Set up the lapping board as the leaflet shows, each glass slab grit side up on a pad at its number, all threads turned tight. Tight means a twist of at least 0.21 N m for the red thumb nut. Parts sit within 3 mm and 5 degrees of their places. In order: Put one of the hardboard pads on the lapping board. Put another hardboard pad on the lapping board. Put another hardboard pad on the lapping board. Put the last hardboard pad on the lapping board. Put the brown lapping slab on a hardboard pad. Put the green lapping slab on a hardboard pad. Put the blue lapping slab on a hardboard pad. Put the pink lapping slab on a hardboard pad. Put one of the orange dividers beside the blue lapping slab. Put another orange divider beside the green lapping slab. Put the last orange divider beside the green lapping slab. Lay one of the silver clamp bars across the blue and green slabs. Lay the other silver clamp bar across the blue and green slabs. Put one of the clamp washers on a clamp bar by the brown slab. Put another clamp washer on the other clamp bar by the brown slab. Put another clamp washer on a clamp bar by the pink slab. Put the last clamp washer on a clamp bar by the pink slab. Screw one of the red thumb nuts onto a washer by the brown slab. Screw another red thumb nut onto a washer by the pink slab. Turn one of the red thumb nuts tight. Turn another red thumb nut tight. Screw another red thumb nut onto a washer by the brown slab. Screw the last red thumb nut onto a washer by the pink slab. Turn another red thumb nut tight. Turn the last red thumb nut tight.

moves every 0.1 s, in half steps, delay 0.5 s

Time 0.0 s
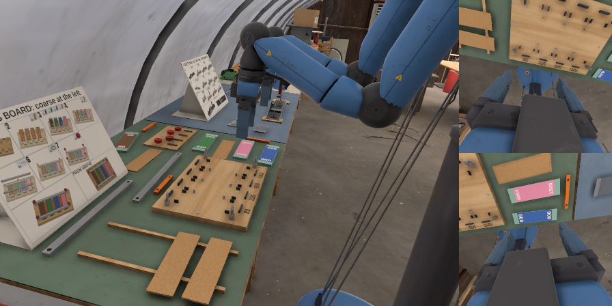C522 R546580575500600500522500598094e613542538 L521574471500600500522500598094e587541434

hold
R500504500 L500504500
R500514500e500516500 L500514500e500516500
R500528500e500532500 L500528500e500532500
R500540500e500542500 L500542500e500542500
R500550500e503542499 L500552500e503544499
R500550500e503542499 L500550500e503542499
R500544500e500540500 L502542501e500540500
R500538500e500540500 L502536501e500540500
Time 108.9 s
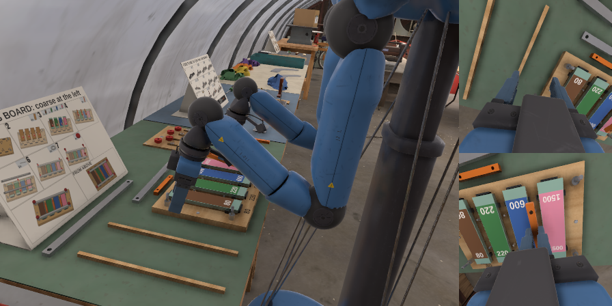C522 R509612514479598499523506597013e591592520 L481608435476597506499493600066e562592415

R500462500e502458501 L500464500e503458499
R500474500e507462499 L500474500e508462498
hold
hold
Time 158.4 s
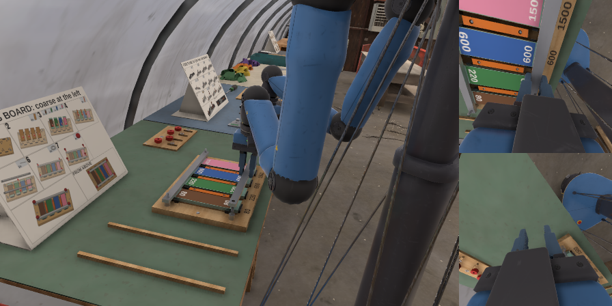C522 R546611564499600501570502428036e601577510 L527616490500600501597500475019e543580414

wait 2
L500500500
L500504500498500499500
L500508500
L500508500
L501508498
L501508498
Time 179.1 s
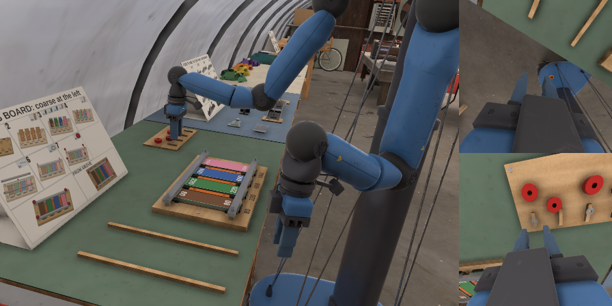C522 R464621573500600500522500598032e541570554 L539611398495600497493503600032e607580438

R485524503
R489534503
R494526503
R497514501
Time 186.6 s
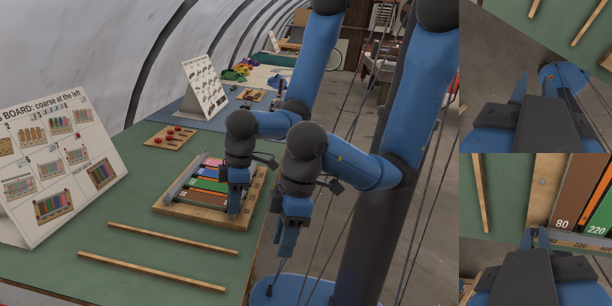C522 R516621448500600500487500599015e561572514 L539611398495600497493503600032e607580438

hold
R500488500
R498474503
R493458521500502500500
R485452547500504500506
R476468580499504502500
R468488608499506502500
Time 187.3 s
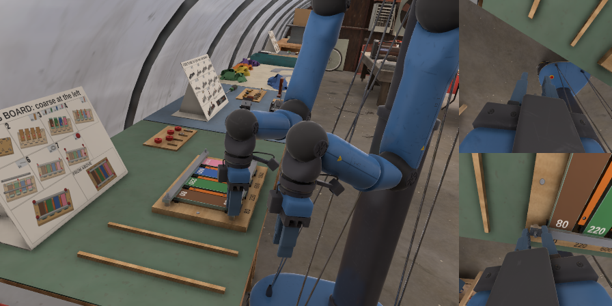C522 R516621448500600500487500599026e561572514 L539611398495600497493503600032e607580438

R464500618499508502500
R463502619499508502500
R463502619499508502500
R464500618501508503500
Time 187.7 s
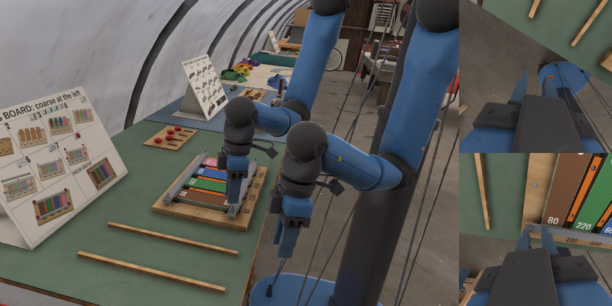C522 R514612455500600499489501599026e561574519 L539611398495600497493503600032e607580438

R463500619503508502500
R463502621503508499500
R463502619502508501500
R463500619503508502500
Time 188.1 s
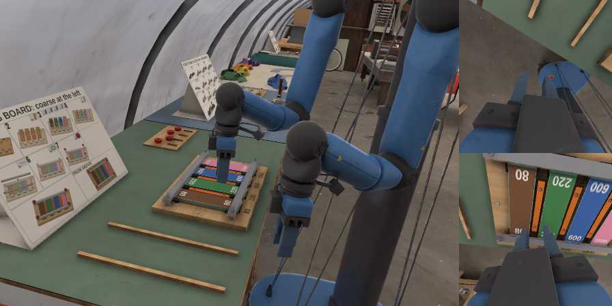C522 R506612481498600498494502600032e566578532 L539611398495600497493503600032e607580438

R463500621503508502500
R463500619502508501500
R463500619503508499500
R463500621504508500500
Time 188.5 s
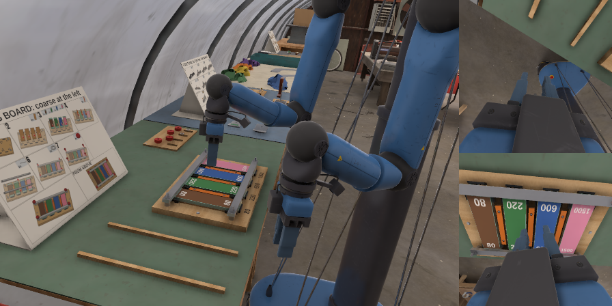C522 R498612506498600498500502600032e569579539 L539611398495600497493503600032e607580438

R463500621504506500500
R463500621503506499500
R463500619501508498500
R463500619501508498500
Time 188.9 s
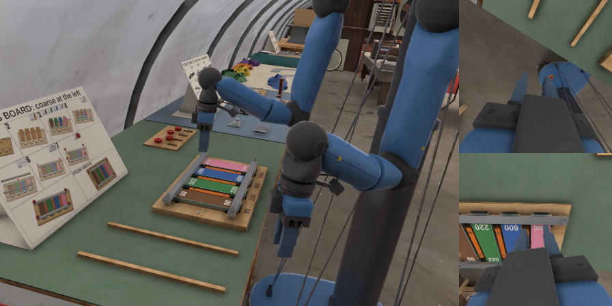C522 R490612532497600498506502600032e566579542 L539611398495600497493503600032e607580438

R463500619501508498500
R463500621503508499500
R463500621503508499500
R465504616501508498500
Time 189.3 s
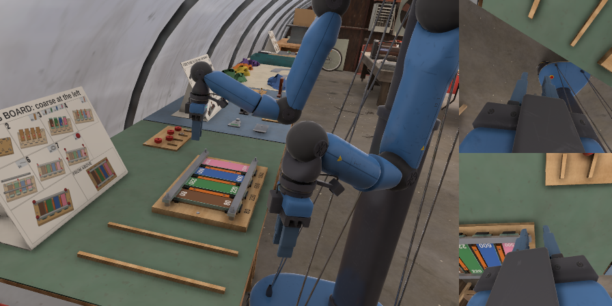C522 R482612558498600500512501599032e557577548 L539611398495600497493503600032e607580438

R472520596500506500500
R478538568502504501500
R489540537
R495530513
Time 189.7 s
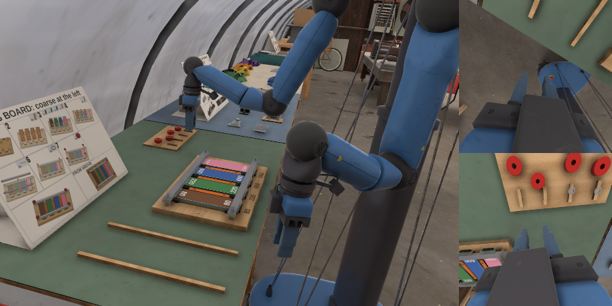C522 R475612584500600500518500598032e546571558 L539611398495600497493503600032e607580438

R499518502
hold
hold
hold
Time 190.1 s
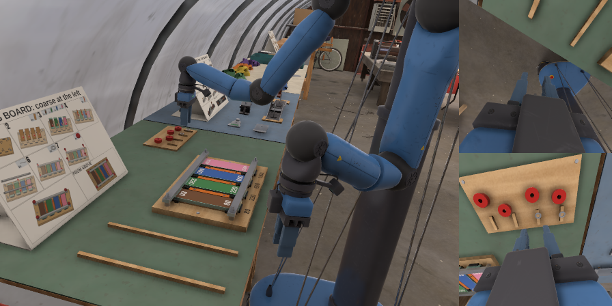C522 R469618602501600499521500598032e539567566 L539611398495600497493503600032e607580438

hold
R494506499
R487512499
R487524499
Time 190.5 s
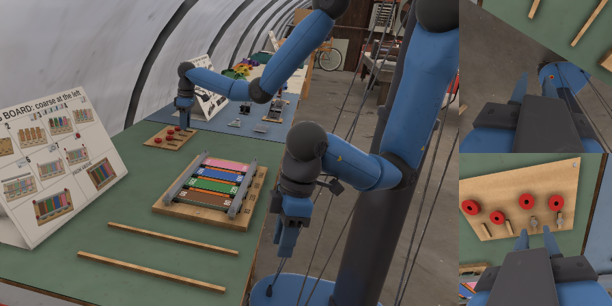C522 R469621603500600500521500598032e539567566 L539611398495600497493503600032e607580438

R491532500
R497526501
R499514502
R500506500
R500502500
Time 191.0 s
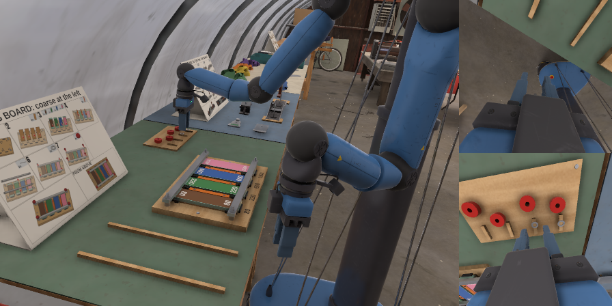C522 R467623603500600500521500598032e538566566 L539611398495600497493503600032e607580438

hold
hold
R500500500500500500468
hold
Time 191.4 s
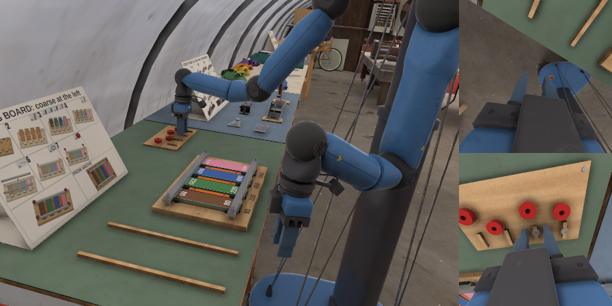C522 R466628603500600500521500598032e537565566 L539611398495600497493503600032e607580438

hold
hold
hold
hold
hold
